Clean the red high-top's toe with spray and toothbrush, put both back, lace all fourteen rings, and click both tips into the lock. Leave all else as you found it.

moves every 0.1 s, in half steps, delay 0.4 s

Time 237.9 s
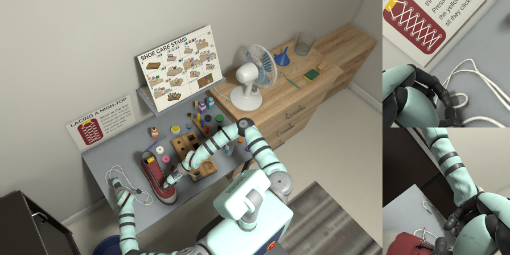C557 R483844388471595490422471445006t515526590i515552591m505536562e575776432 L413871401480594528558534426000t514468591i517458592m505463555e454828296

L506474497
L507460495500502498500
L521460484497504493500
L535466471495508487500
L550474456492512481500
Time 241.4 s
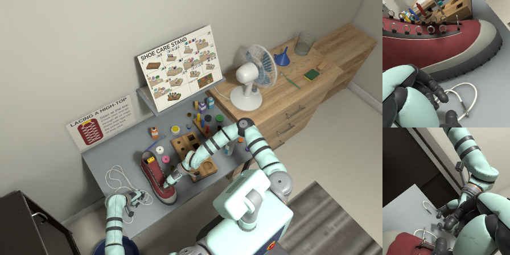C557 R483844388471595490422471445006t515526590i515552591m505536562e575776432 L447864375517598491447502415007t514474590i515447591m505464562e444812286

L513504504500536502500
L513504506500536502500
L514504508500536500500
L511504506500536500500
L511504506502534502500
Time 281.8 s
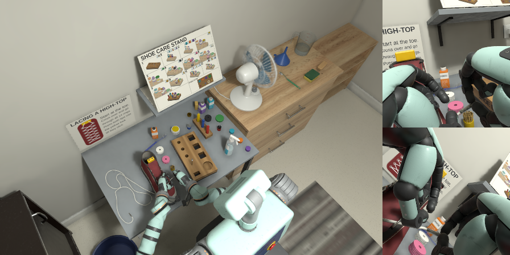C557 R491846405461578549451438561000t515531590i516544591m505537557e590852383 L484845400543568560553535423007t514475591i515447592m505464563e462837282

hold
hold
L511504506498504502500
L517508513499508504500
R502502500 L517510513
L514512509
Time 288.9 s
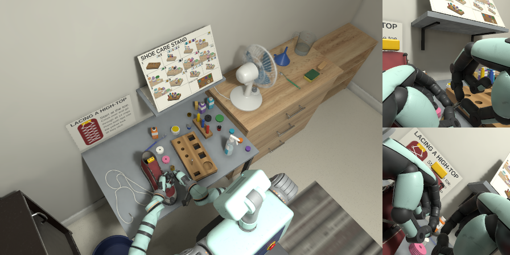C557 R491846405461578549451438561000t515531590i516544591m505537557e590852383 L488849404563553557543537418000t515469590i516456592m506464558e455830286

Rt500495500i499507500m500500501
Ri499507500m500500502
Ri499506500m500499503 Lt501497499i501503498m500499499
Rm500499503
Rm500500503
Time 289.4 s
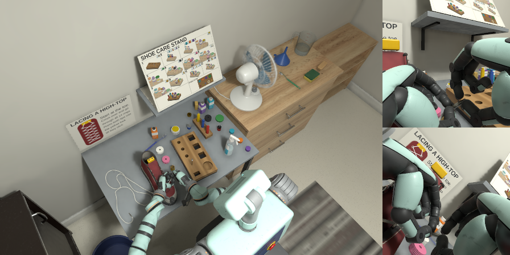C557 R491846405461578549451438561000t515529590i516546591m505537557e590852383 L488849404563553557543537418000t514469590i516456592m506464557e455830286

R515500503t500500501 L508500498500500498500
R535498512496500499500 L508496498499498496500t500497499
R549498521487498496500 L508486498498496492500m500500499
R554496526476498494500e527496523 L508474498499492486500
R544494518470498494500e508494521 L510462498498490480500
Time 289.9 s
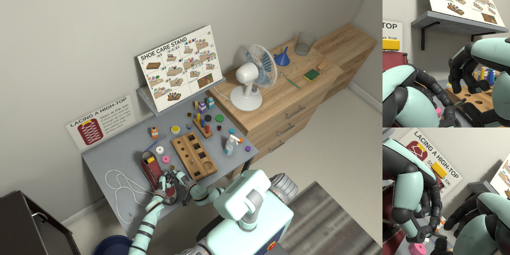C557 R491846405461578549451438561006t515526590i515553591m505536561e590852383 L488849404563553557543537418000t515469590i516456591m506463556e455830286

R522488498468498492500e478492514 L514450499497488476500
R507484484467498490500e458490512 L514442499497486474500t500496498
R504480479467498490500e453488509 L512438498497486472500t501496498m500500499e515514526
R504480477468498492500e451488508 L514438497499486472500
R504482479468496492500e450486506 L514438499499486474500
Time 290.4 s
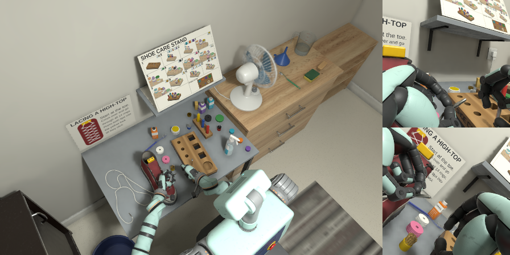C557 R502845409464588531448453571006t515526591i515553592m505536562e598853385 L488841404566545560553529420000t515469590i516456591m506463555e458833284

R504484481470496492500e456486506 L513440502497488476500
R505488485478498494500e465486509 L507440505498490480500
R504494489487498496500e476488513 L500440508499492484500
R503498493 L494440511500494488500
L491440514500494490500
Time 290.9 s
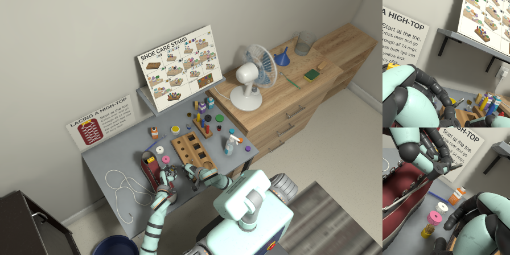C557 R503840404471596501443481580006t515526591i515553592m505536562e588852382 L490824404567530568569511428000t515469590i516456591m506463554e466841287

L491442514500494492500
L491440514500494492500
L491440514500494492500
L491440514500494492500
L491442514500494492500
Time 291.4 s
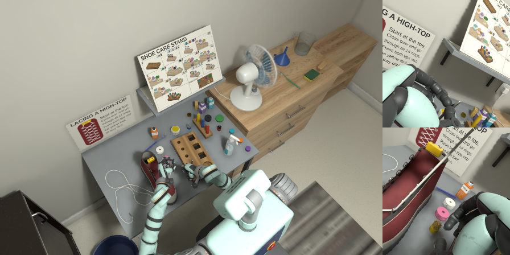C557 R503839402473596493441490580006t515526591i515553592m505536562e584851381 L488806408565521573574501433000t515469590i516456591m506463554e466840297

L489440514500494492500
L491440514500494490500
L491440514500494490500
L491440514500494492500i500502499
L490442512500494492500
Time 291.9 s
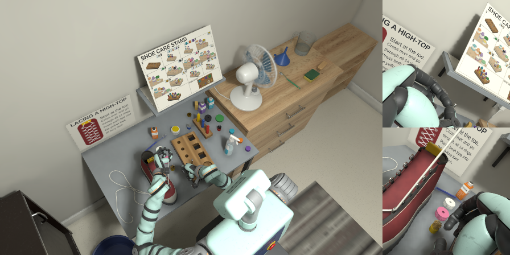C557 R503839402473596493441489580006t515526591i515553592m505536562e584851381 L484790412563516576578494437000t515469590i516456591m506463554e463833308

L495464507
hold
hold
R504500497 L503500495t500499500i500501500
Lm500500501
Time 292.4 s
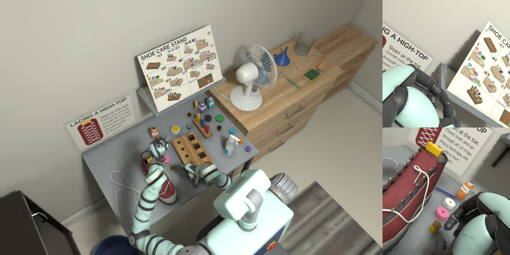C557 R503839402473596493441489580006t515526591i515553592m505536562e584851381 L480774417560510579580487441000t515467589i516457590m506463554e459823319

Lm500500502
R502500498
hold
Lm500500501
hold
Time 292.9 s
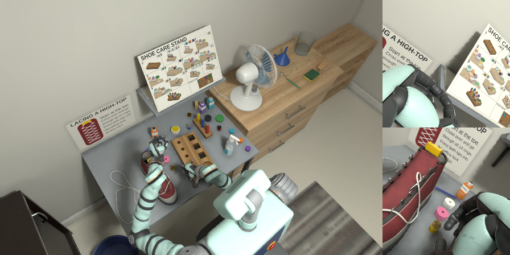C557 R504839402473596493441489580006t515526591i515553592m505536562e584851381 L479773417560510580580487442000t515467590i516457591m506463555e459822320

hold
hold
hold
hold
hold
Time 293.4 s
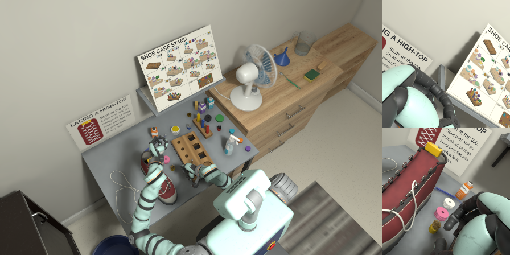C557 R503839402473596493441489580006t515526591i515553592m505536562e584851381 L479773417560510580580487442000t515467590i516457591m506463556e459822320

hold
hold
hold
hold
hold
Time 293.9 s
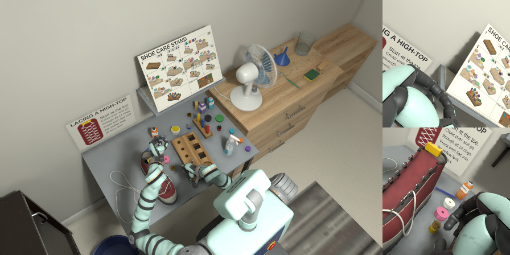C557 R503839402473596493441489580006t515526591i515553592m505536562e584851381 L479773417560510580580487442000t515467590i516457591m506463557e459822320

hold
hold
hold
hold
hold
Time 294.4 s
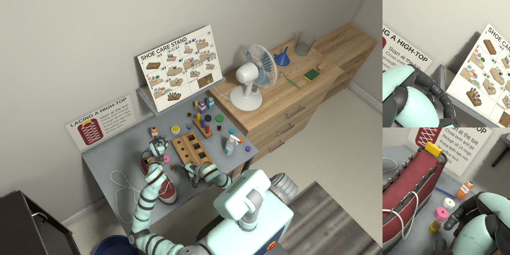C557 R503839402473596493441489580006t515526591i515553592m505536562e584851381 L479773417560510580580487442000t515467590i516457591m506463557e459822320

R509500496e501492526 L503518493490504512500t500499500m500500501
R514498497e506492531 L502536491480510524500t500502500i500497500m499500502
R516498499500500500500e506490533 L500542490479512527500t500505501i499493501m499499503
R516500499e507490535 L500542488479510527500t500507501i499491501m500499503
R516500497e507490535 L500542490477510527500m500500502
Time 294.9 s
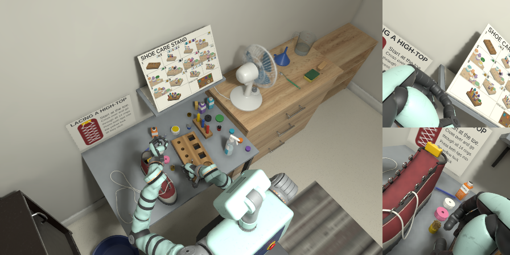C557 R504839402473596493441489580006t515526591i515553592m505536562e584851381 L480774417560512579580488441000t515467590i516457591m506463557e459822320

R516498499e506488533 L500542490477512527500
R516498499e506488533 L500542490477512529500m500500501
R516498499e507488535 L502542489477510529500m500500501
R516498497e506488533 L502544491477510527500
R514498497e506486533 L500544492477510527500
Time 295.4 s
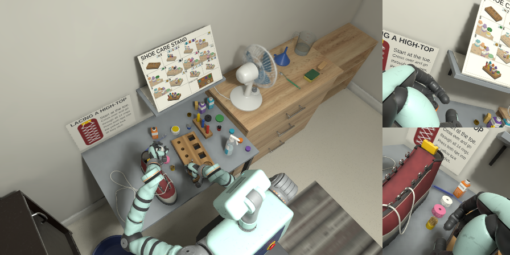C557 R507838402473596493442489581006t515526591i515553592m505536562e587851385 L479787414560542567576495435005t515473591i515448592m505462560e452816315

R512500498498500498500e505486536 L502548489477512527500m500501501
R512500498e505486534 L502558487477512527500
Re501488528 L499570486479510529500
L499578484479510529500
L499582482477510527500
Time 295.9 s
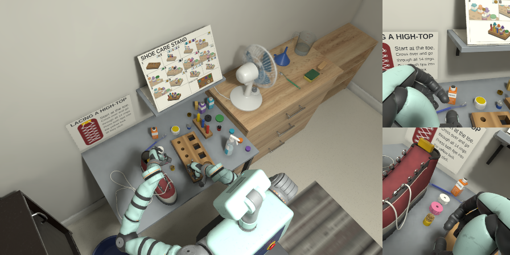C557 R511837403473596493442489581006t515526591i515553592m505536562e591850389 L478800412551570549570500428007t515474591i515447592m505463561e448810313

L500584482476510525500
L501582485480510522500
L502576489485508519500
L502572491
L503562495
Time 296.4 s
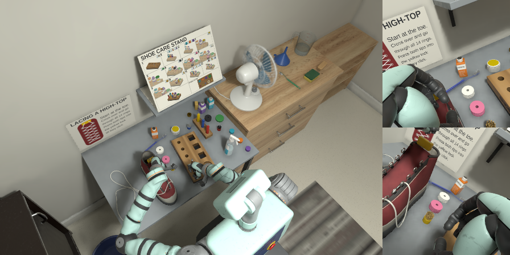C557 R512837403473596492442490581006t515526591i515553592m505536562e592850391 L476822407534590528562501421006t515474591i515447592m505463562e448811311

L504536497
L504512497
hold
Li500499500
hold
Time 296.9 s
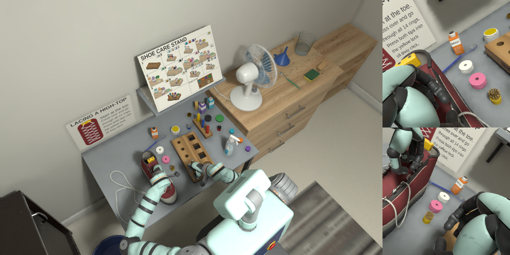C557 R512837403473596492442490581006t515526591i515553592m505536562e592850391 L475841405525595518558500418006t515474591i515448592m505463562e451818309

Li499498500
R504500497
R504498497
hold
hold
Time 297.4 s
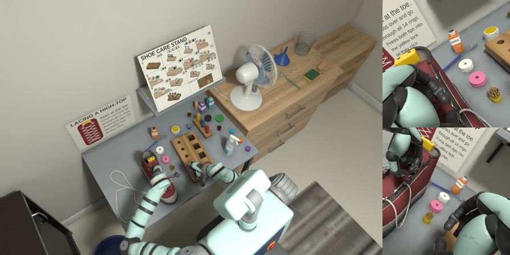C557 R512837403473596492442490581006t515526591i515553592m505536562e592850391 L475842405525595518558500419006t515474591i515448591m505463562e451819308

hold
R510494510 L511492492
R518486527 L515484483498500502500
R522480539 L519484482496502513500i500500501
R523476544502500500500 L519490482496504523500i500501500
R525474546 L519496482496506529500
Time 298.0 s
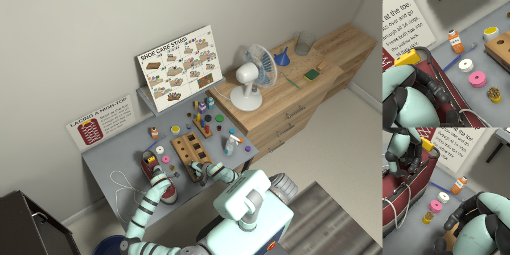C557 R512837403473596492442490581006t515526591i515553592m505536562e592850391 L475842405525595518558500419007t515474591i515447591m505463562e451819308

R525476544 L521500482494506532500
R516484529 L522506486492506534500
R508492511 L523512491492506534500
R504496499 L524514495492506534500
R503498495 L524516495493506536500
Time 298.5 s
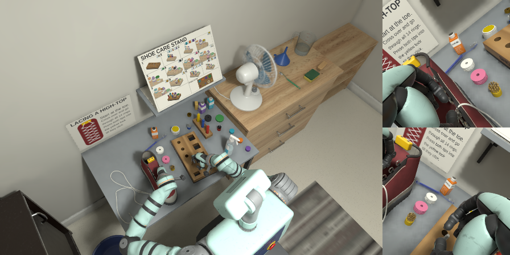C557 R517831415473596493442490581006t515526591i515553592m505536562e594847396 L479839401511598516555507417007t515474591i515447592m505463562e451817310

L524518495495506536500
L526518495494506534500
L526518495494506534500
L522518496495506536500
L518520497494506534500
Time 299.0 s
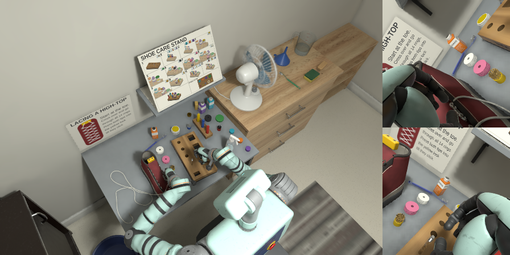C557 R519829420473596493442490581006t515526591i515553592m505536562e594846399 L483842399479597510546519413007t515474591i515447592m505463562e455819318

L511524496494506532500
L499532496494504532500e498478521
L491536498495504527500
L491522498497504517500
hold
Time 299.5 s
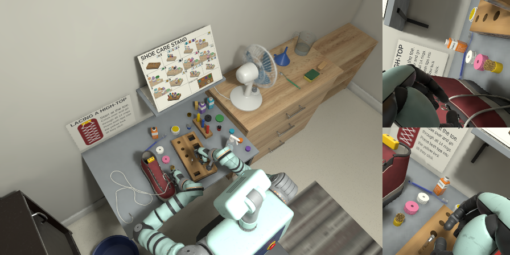C557 R519829419473596493442490581006t515526591i515553592m505536562e594846399 L487846399449586508533528410007t515474591i515447592m505463562e463823324

L503502495
hold
hold
hold
L503502495
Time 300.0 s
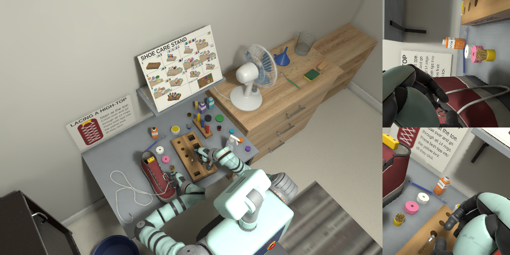C557 R519829420473596493442490581006t515526591i515553592m505536562e595846399 L484852399433574507524530408007t515474591i515447592m505463562e463823325

L501502496
R501498494
hold
R501498496
hold
L501506496
L495514495
L491516496
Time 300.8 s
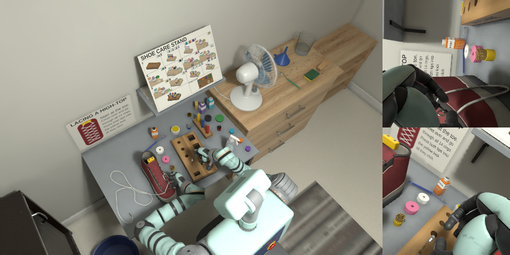C557 R519829419473596493442490581006t515526591i515553592m505536562e594846399 L484852399433574507524530408007t515474591i515447592m505463562e463822325

L491512498
L498508498
hold
L501502496t499500499
hold
hold
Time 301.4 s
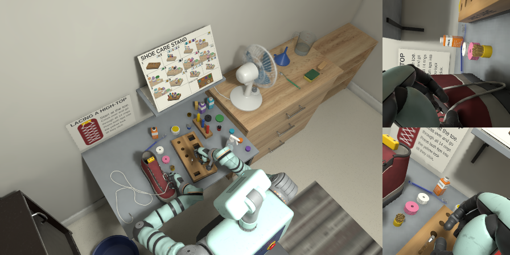C557 R519829419473596493442490581006t515526591i515553592m505536562e594846399 L482855399433574507524530408007t515474591i515447592m505463562e462822324

Lt500496500i501505500
L503502495500500500500
Li501505500
Lt499497500i500505500
Li500505500
Lt499498500i500505499
Lt499497500
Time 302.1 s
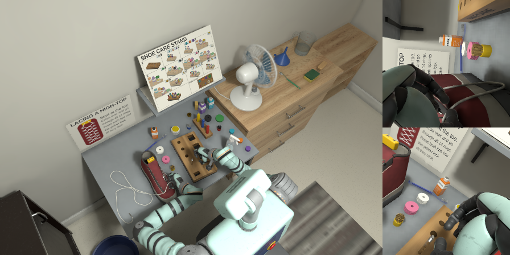C557 R519829420473596493442490581006t515526591i515553592m505536562e594846399 L482855399433574506524530408003t516472590i515450592m505463562e462822324

Lt500496500i501505499
Lt500496500
Lt500496500i501504499
Lt500499499i500502499
Lt500496497i500504497m500500499
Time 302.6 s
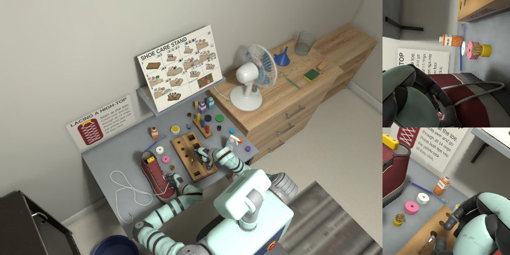C557 R519829420473596493442490581006t515526591i515553592m505536562e594846399 L482855399433574507524530408000t515468590i516457591m505463562e462822324

Lt500493496i501507495m500500497
Lt501492496
L503500495m500500497
L509492496m500500497
L515484495
L519482494m500500497
L517482495
L511490496m500500498
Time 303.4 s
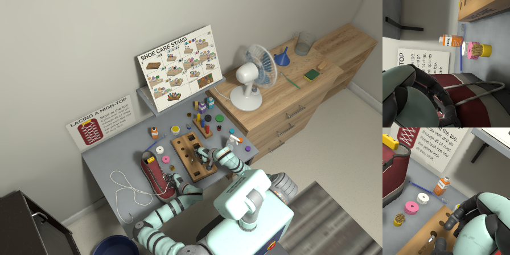C557 R519829420473596493442490581006t515526591i515553592m505536562e594846399 L482855399433574507524530408000t515467591i517458592m505463558e462822324

L507498497m500500498
hold
Lm500499498
hold
L503500495
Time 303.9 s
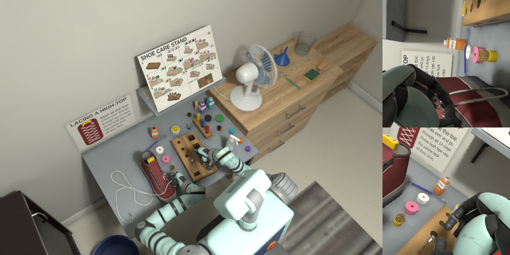C557 R519829419473596493442490581006t515526591i515553592m505536562e594846399 L485850399433574507524530408000t516467591i517458592m505463555e464824325

hold
L506488499506498491500e486472511
L507470505514498477500
L507458507519498470500
R501500494 L507452507521498470500
R496502489 L505448503521498470500
R490506482 L500444500521500470500e468464492
R488508478 L498440498521500470500e465460488
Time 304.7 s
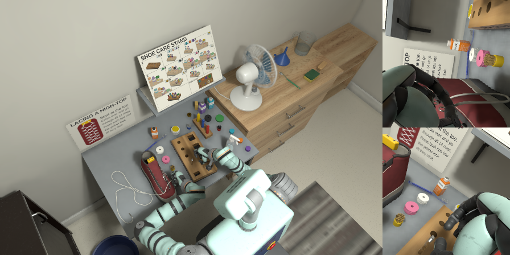C557 R519829420473596493442490581006t515526591i515553592m505536562e594846399 L486847400440579510528533410000t516467591i517458592m505462553e463822325

R486508478 L495438497521498470500e471466487
R488508478 L495438497521498470500e473470485
R488508478 L497440496521498470500e477474484
R488508478 L497442496519498474500e481476487
R490510478 L498444498517498480500e484478491
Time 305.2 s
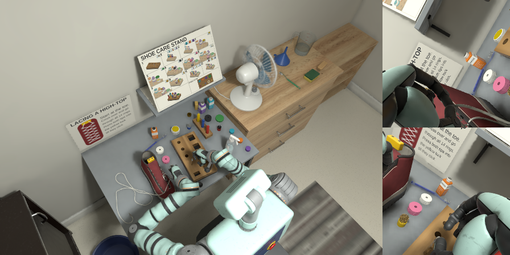C557 R517831417473596493442490581006t515526591i515553592m505536562e593847398 L486832402465590526540540417000t515467591i517458592m505462553e457818322

R492510481 L498448498513500491500e487478498
R493510483 L498452498511500502500e488476502
R493512483 L498454500511500506500e491476504
R495512483 L498454500510500508500e491476504
R495510483 L498454498510498508500e491476504
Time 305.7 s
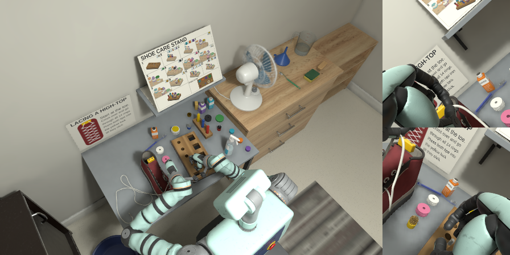C557 R513833412473596493442490581006t515526591i515553592m505536562e591847395 L485815403488590543552542426000t515467591i517458592m505462553e452813318

R495510483 L498452498509498506500
R494512481 L498454498509500506500
R494512481 L498454500509500506500
R495508487 L500466498507500505500
hold
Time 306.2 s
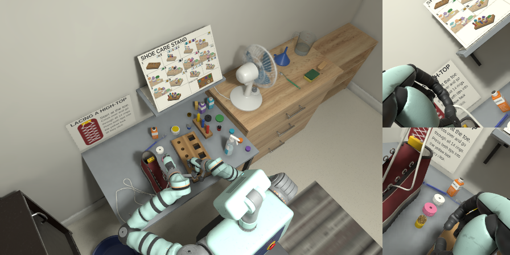C557 R510836408473596493442490581006t515526591i515553592m505536562e591848393 L482802404484584552550552431000t515467591i517458592m505462553e450807319

L506498497
hold
hold
L506500497
hold
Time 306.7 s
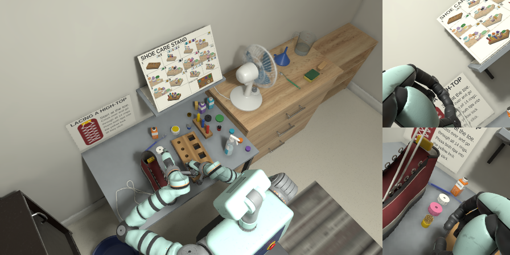C557 R509838406473596493442490581006t515526591i515553592m505536562e591849392 L480792404481579558547559434000t515467591i517458592m505462553e449803320

hold
hold
hold
hold
hold
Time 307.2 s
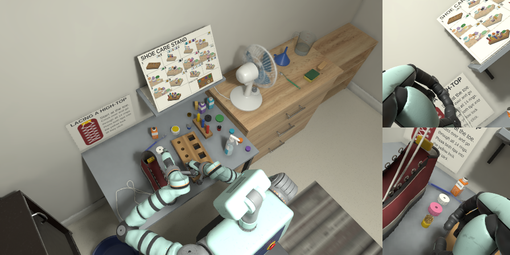C557 R509838406473596493442490581006t515526591i515553592m505536562e591849392 L480792405481579558547559434000t515467591i517458592m505462553e449803320

L503478493502500502500
L498456492505500503500
L498448490505500505500e489466498
L498446490505500505500e489464498
L498448490505500503500e491470498
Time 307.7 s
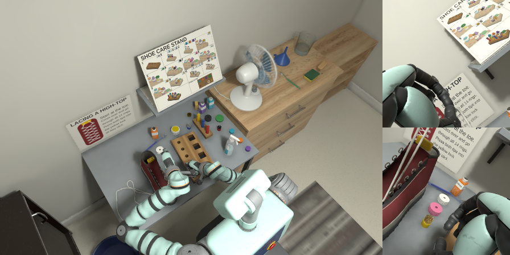C557 R509838406473596493442490581006t515526591i515553592m505536562e591849392 L480792405481579558547559434000t515467591i517458592m505462553e449803320

L498448492505500503500e494474499
L498448492505500503500e494476499
L498448490507500503500e495476497
L498448490507498505500
L498448490505500505500
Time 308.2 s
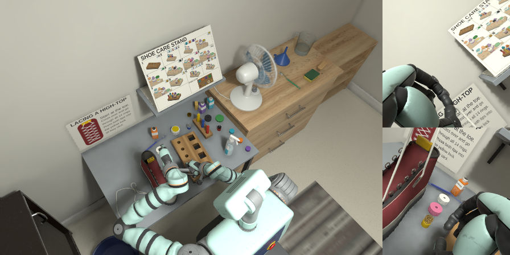C557 R509838406473596493442490581006t515526591i515553592m505536562e591849392 L478778403478576561545564437000t515467591i517458592m505462553e447794321

L498448490505500503500
L498448490507500503500
L498448490507500505500
L498450490505500505500
L498448490505500503500
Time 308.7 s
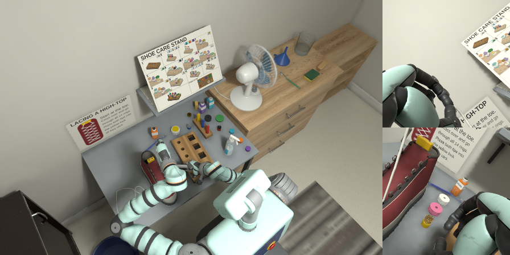C557 R509838406473596493442490581006t515526591i515553592m505536562e591849392 L476764402475571565542569441000t515467591i517458592m505462553e446786321

L496448491507500503500
L498450492507500503500
L498452492505500503500
L501470494
hold
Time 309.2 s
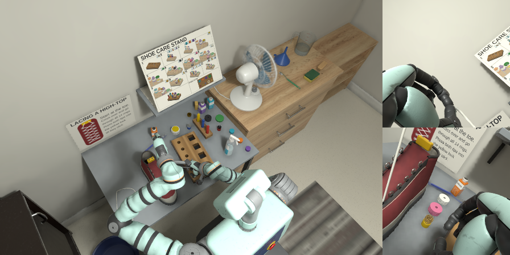C557 R509838406473596493442490581006t515526591i515553592m505536562e591849392 L473749400472567569539574445000t515467591i517458592m505462553e445777321

L507500495502500500500
hold
hold
hold
hold
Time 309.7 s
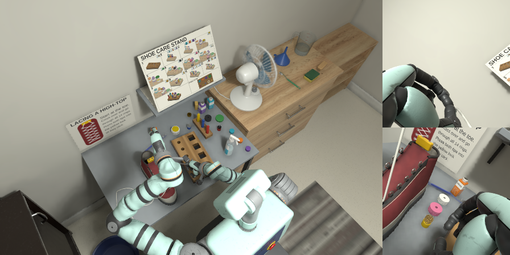C557 R509838406473596493442490581006t515526591i515553592m505536562e591849392 L471739400470564571537576447000t515467591i517458592m505462553e445772321

hold
L506500497
hold
hold
hold
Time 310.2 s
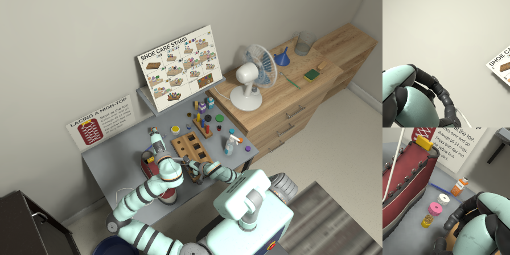C557 R509838406473596493442490581006t515526591i515553592m505536562e591849392 L472739400470563572537577448000t515467591i517458592m505462553e445773321

hold
hold
hold
hold
L500484492502500502500
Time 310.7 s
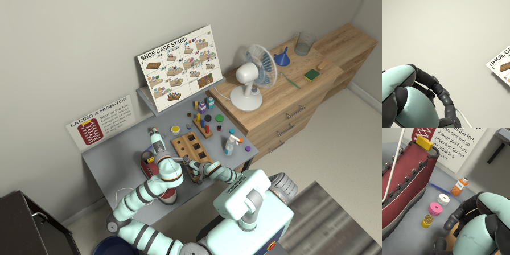C557 R509838406473596493442490581006t515526591i515553592m505536562e591849392 L471739400470563572537577448000t515467591i517458592m505462553e445773321

L491470485
L480478471502500502500
L467494456
L456512439
L447524429498500498500
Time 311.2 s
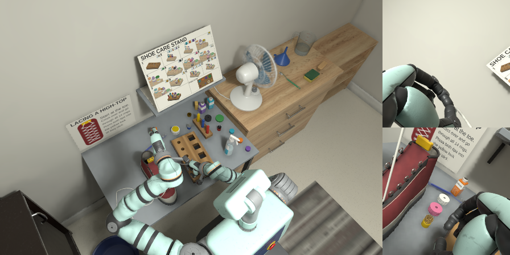C557 R509838406473596493442490581006t515526591i515553592m505536562e591849392 L471738399470562572537577448000t515467591i517458592m505462553e445772320

L445528425
L445528429497498496500
L445538439493498495500
L443548448491500496500
L442554454493500493500
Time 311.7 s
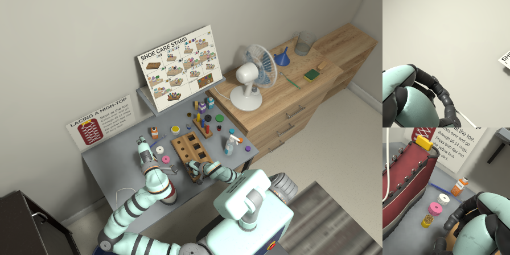C557 R509838406473596493442490581006t515526591i515553592m505536562e591849392 L460738387470562573536578449000t515467591i517458592m505462553e439776304

L441558457492498491500
L439560457491498494500e514568469
L441562457491498494500e517566474
L448566465488498492500e516558489
L461570475488500492500
